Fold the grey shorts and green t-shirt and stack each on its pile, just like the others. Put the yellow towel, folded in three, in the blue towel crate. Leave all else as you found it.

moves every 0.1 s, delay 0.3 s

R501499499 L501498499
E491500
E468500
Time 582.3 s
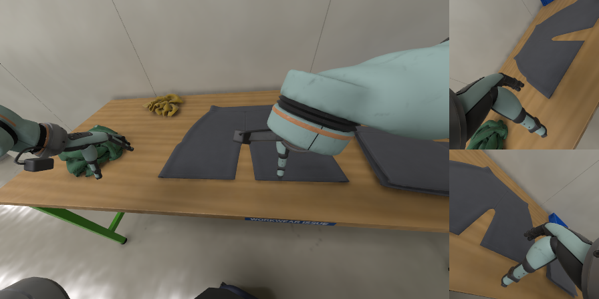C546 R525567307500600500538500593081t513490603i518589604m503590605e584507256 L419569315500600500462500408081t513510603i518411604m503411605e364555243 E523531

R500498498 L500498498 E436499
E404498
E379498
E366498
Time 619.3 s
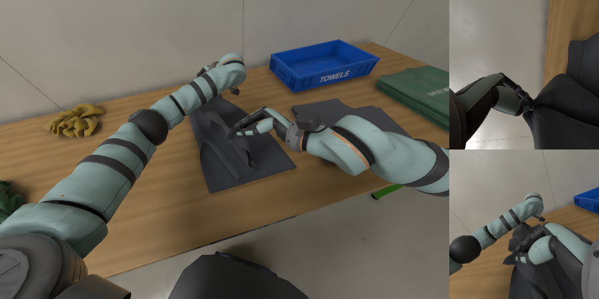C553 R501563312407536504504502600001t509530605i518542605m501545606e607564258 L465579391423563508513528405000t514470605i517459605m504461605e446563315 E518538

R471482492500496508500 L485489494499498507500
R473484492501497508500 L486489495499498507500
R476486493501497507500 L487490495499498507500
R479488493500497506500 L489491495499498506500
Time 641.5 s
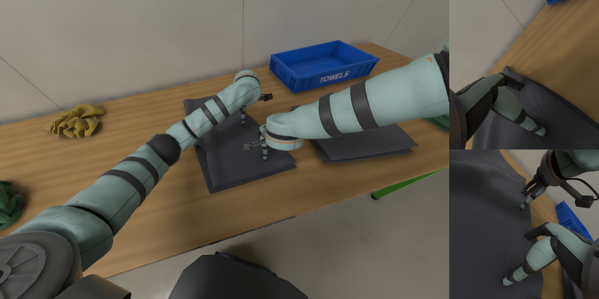C553 R524605330500600500502500600081t512489603i517588605m504590605e571513274 L505605371500600500532500405081t513511603i518412605m504410605e451579310 E518538

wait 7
R502490498t500506502i500498501m500498500 L502489498500502500500t500494501i500502500m500502500e501493504
R504481497500501501500t500512502i500492501m500493500 L504480498500503500500t500488501i500508501m500508500
R506476497t500515501i500488501m500488500 L505476497500505500500t500486501i500511500m500512500
R509474499i500489500m500489500 L504475496500507500500t500494500m500512500
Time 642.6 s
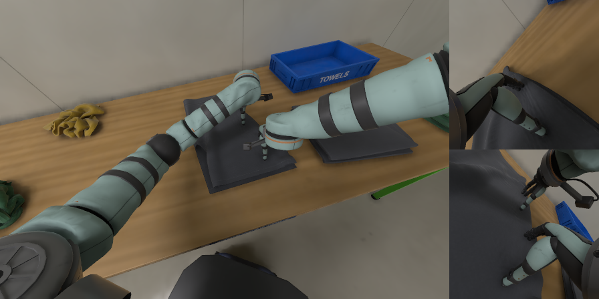C553 R523605330500600500502500600081t512489603i517588605m504590605e570513274 L505605371500600500532500405081t513511603i518412605m504410605e451579310 E518538

R513474500t500498500i501500500m500501500 L501476495501508500500t500495500i500504498m500505500
R517475501t500511500i500493500m500495500 L498479494500509500500i500499499m500505500
R522476502500499500500t500502500i500499500m500498500 L496481494500510500500t500494500i500502500m500502500
R525477504t500501499m500496499 L494483494500510500500t500484499i500509500m500505500
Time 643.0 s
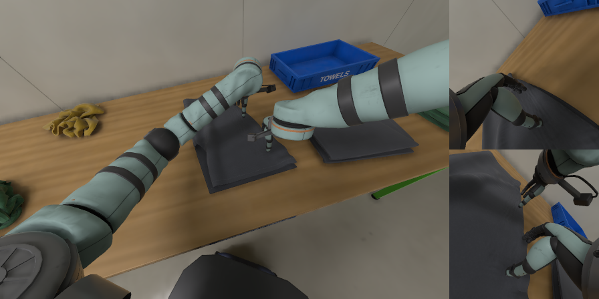C553 R526595329499600500503500600062t513504605i517576606m504579605e574507269 L507595370500600500525500403062t513498605i517424606m504421605e451575311 E518538

R529480505t500500499i500499500m500498500e516493487 L491484493500510500500t500497500i500502500m500501500
R532481506500499499500t501513499i500491499m500495499 L489485492500510500500t500504500
R536483507t500502500i500500499m500499500 L486487492500510501500
R539486508t500496500m500499500 L483489492500509501500
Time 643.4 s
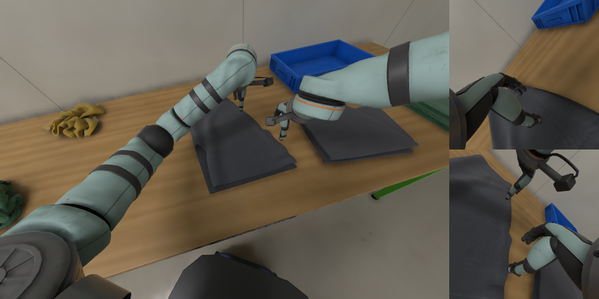C553 R535585331499600500502500600056t513507605i518574606m504576605e581502263 L505587368500600500510500400052t513491604i517427605m504426605e446573312 E518538

R540489509500499500500i500505500 L482492491499509500500
R539492509 L481494491499508500500
R534495508 L482496492500507500500
R527497506 L486496494500505500500
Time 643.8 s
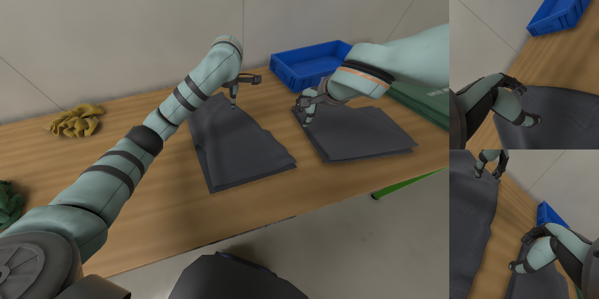C553 R551578335500600500501500600051t513510605i518572605m504574605e590500256 L499582366500600501495501400055t513494604i517427605m504426605e438573312 E518538

R515498502 L492498496
L497498498500501500500
R500499499
hold
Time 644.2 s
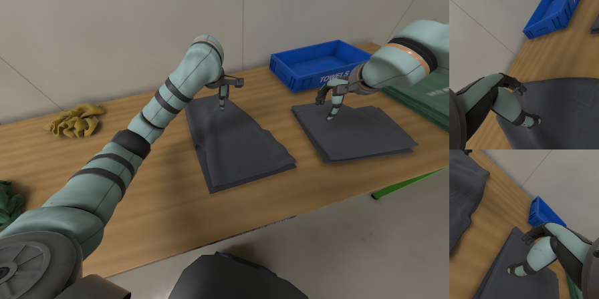C553 R565576338499600500500500600056t513505604i518574605m504574605e597504253 L492581363500600501484501401056t513495604i517427605m504426605e430574311 E518538

L500499499 B500500501
B501497507
B503493519
B506488533
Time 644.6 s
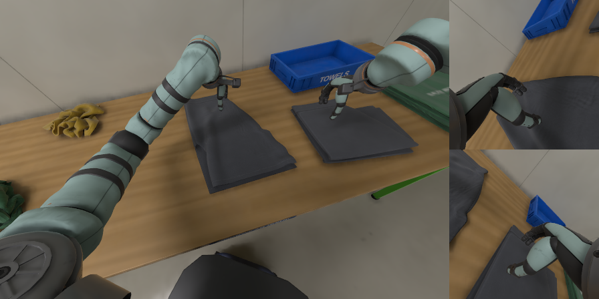C553 R568576339500600500500500600056t513505604i518574605m504574605e598504253 L491581362500600501483501401056t513495604i517427605m504426605e429574311 E518538

B508483546
B510479556
B512477564
B513475569
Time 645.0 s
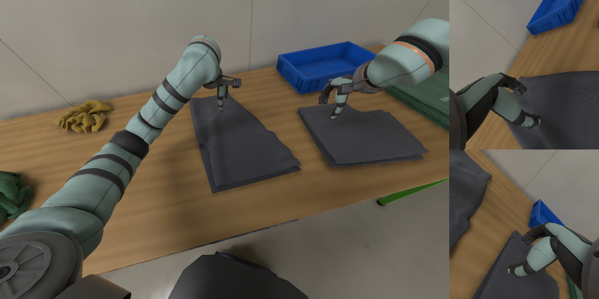C553 R568576339500600500500500600056t513505604i518574605m504574605e598504253 L491581363500600501483501401056t513495604i517427605m504426605e429575311 E518538

B513474572
B513474571
B512476568
B511478562
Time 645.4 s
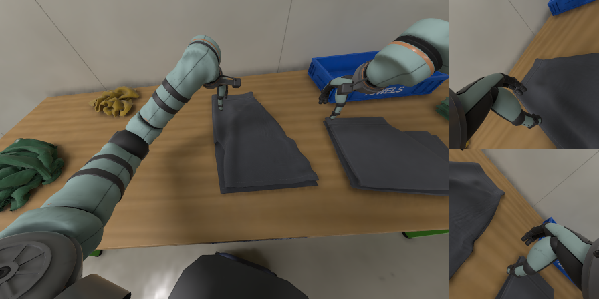C553 R568576339500600500500500600056t513505604i518574605m504574605e598504253 L491581362500600500483500401056t513495604i517427605m504426605e429575311 E518538

B510480553
B508484543
B505489531
B502494517
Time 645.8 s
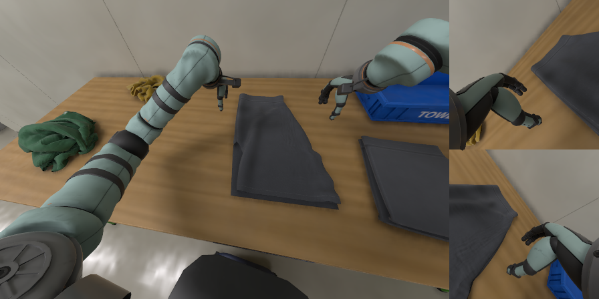C553 R568576339500600500500500600056t513505604i518574605m504574605e598504253 L491581362500600500483500401056t513495604i517427605m504426605e429574311 E518538

hold
hold
hold
hold
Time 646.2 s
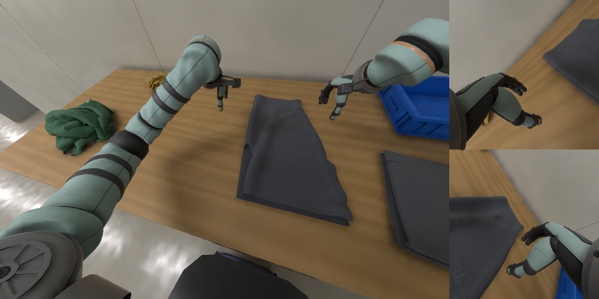C553 R567577339500600500500500600056t513505604i518574605m504574605e597504252 L491581362500600500483500401056t513495604i517427605m504426605e428574310 E518538

hold
hold
hold
E499499
